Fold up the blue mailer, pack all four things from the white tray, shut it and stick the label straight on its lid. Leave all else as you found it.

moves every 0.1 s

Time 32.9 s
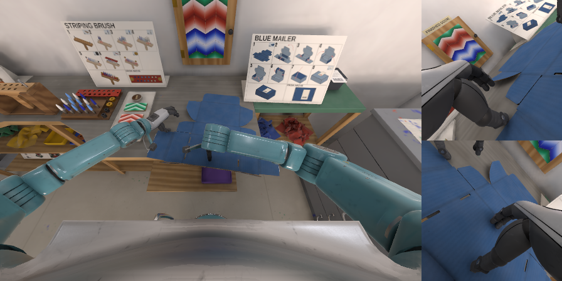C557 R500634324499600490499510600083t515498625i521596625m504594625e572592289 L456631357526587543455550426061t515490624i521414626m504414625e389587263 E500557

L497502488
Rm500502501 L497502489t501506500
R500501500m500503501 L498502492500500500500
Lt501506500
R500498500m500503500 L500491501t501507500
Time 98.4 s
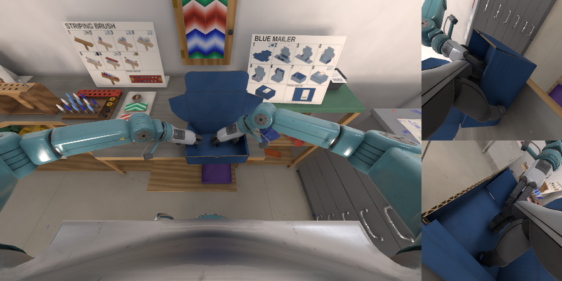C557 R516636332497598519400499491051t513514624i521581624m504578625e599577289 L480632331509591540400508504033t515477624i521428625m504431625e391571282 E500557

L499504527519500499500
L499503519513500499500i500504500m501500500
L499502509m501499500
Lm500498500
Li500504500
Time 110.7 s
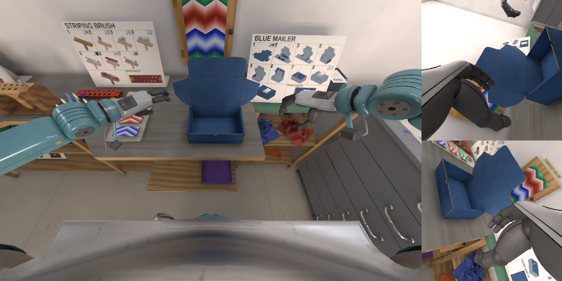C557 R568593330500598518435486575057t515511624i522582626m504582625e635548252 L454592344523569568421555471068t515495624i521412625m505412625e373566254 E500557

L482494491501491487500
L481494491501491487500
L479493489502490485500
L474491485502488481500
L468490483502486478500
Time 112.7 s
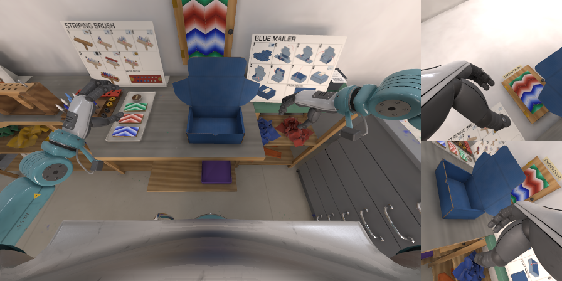C557 R568593330500598518435486575057t515511624i522582626m504582625e635548252 L431577331534541585487591462068t515495624i521412625m505412625e387591215 E500557

L504485505506500496500e496499510
L503484506506499496500e496499511
L501483506505499495500e495498511
L500484508504498495500e495497512
L498486509503496495500e495497513
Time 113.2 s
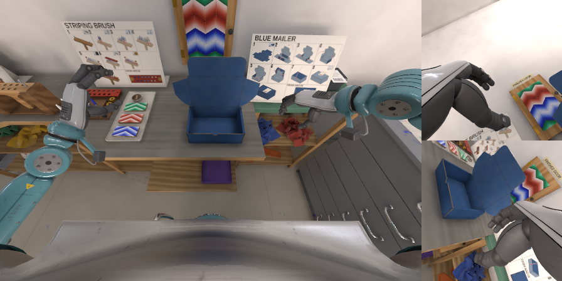C557 R568592330500598518435486575057t515511624i522582626m504582625e635548252 L432568334536529589495595471068t515495624i521412625m505412625e385590221 E500557

L496488511501495495500e495497513
L495492512499495495500e495497514
L494495513497494496500e495496514
L493500514495493498500e495495514
L494505514492493499500e495494514
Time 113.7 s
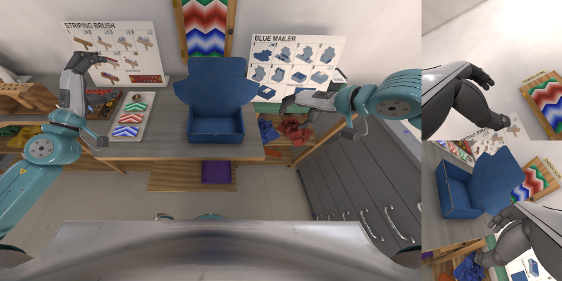C557 R568592330500598518435486575057t515511624i522582626m504582625e635548252 L429563342528529592506595469068t515495624i521412625m505412625e382588229 E500557

L495511514489493500500e494493514
L497515513487494502500e494493514
L498520511485496504500e494492513
L501524508483498506500e494491513
L503527505481500507500e494490513
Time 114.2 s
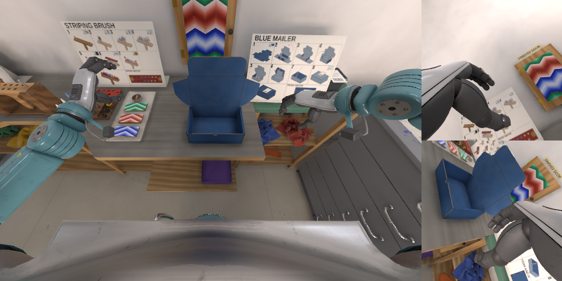C557 R568592330500598518435486575057t515511624i522582626m504582625e635548252 L427572348519549585506586449068t515495624i521412625m505412625e379584236 E500557

L505527502481502509500e494489513
L505524500481504511500e494488513
L504521497482506512500e493486512
L503518494483508512500e492484511
L503516492484509512500e492484510
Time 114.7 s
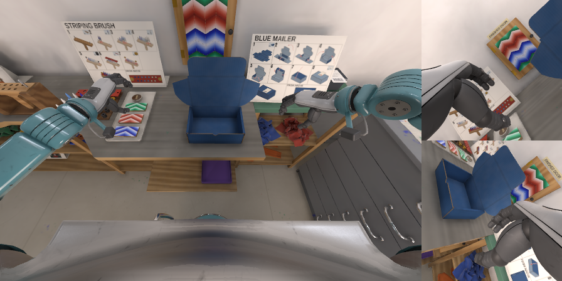C557 R568593330500598518435486575057t515511624i522582626m504582625e635548252 L429586347511577563488564424068t515495624i521412625m505412625e376578242 E500557

L504515489484510511500e493484509
L504513487485511511500e494485508
L504511485487512510500e495486507
L504508485488513508500e495487505
L504506485489513507500e496488505
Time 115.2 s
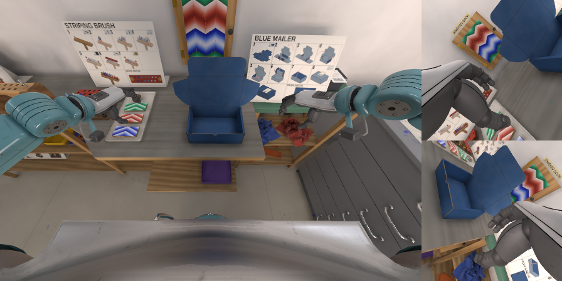C557 R568593330500598518435486575057t515511624i522582626m504582625e635548252 L431594339504592538461537416068t515495624i521412625m505412625e373570246 E500557

L503504485490512506500e497490504
L503503485492510505500
L503502487493509504500
L503501489494508503500
L502501492496507502500
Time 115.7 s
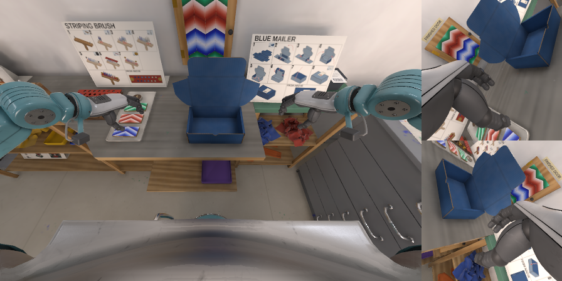C557 R568593330500598518435486575057t515511624i522582626m504582625e635548252 L433596331500598522440518422068t515495624i521412625m505412625e371565248 E500557

L501500494497505501500
L500500496498503501500
hold
hold
hold
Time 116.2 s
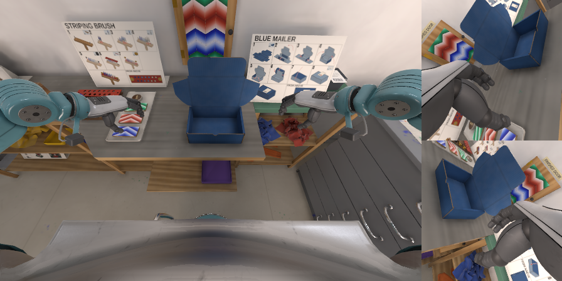C557 R568593330500598518435486575057t515511624i522582626m504582625e635548252 L433596329499598519436514424068t515495624i521412625m505412625e371564248 E500557

B499504494
B498514481
B496528465
B495540452
B495548441
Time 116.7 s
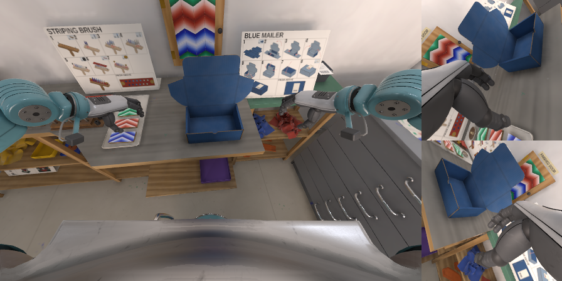C557 R568593330500598518435486575057t515511624i522582626m504582625e634548252 L433596329499598519436514424068t515495624i521412625m505412625e371564248 E500557

B495552435
B495553433
B495550437
R499500500 L500500500 B495544444
B496535456
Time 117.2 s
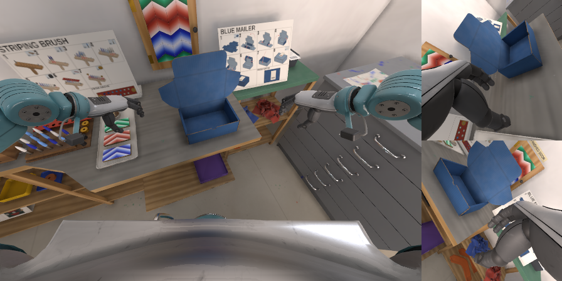C557 R568593330501598519435486575057t515511624i522582626m504582625e635548252 L433596329500598519436514424068t515495624i521412625m505412625e371564248 E500557

B497523470
B499510486
hold
hold
hold
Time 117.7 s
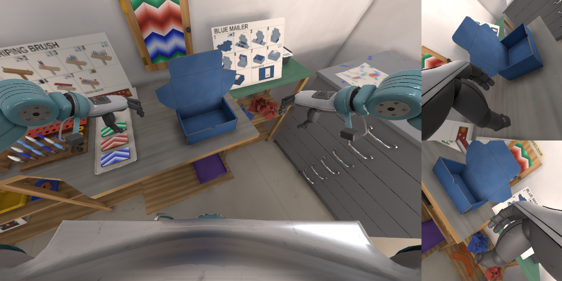C557 R568593330500598518436486575057t515511624i522582626m504582625e634548252 L433596329499598519436514424068t515495624i521412625m505412625e371564248 E500557

hold
hold
hold
L490505495498487499500t500497500i500501500m500502500
L480511491496474497500t501495500m500501500
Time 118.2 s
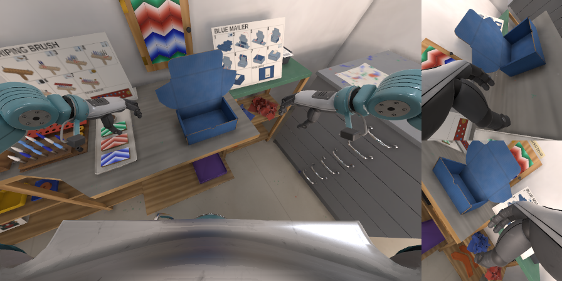C557 R568593330500598518435486575057t515511624i522582626m504582625e635548252 L430598327498599517447513416066t515494624i521412625m505413625e370563247 E500557

L476513488495470497500t501491500i500504500m500502500
L476513489495470497500t500498500i500501500
L477513489495469497500t500502500i500501500
L476514489495469497500
L476513489495469497500
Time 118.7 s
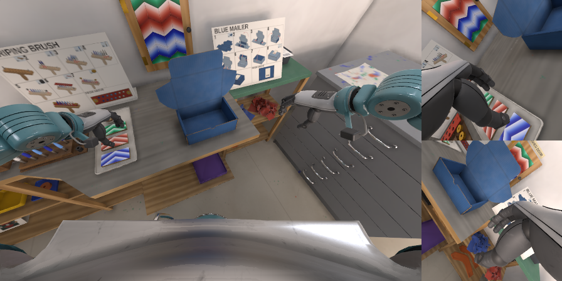C557 R568593330500598518435486575057t515511624i522582626m504582625e635548252 L417605321498600507501507400062t515491624i521414625m505414625e368558240 E500557

L476514489495470497500
L476517491496475498500e502511493
L477522492496482499500
L478527495498490499500
L479529497499496500500
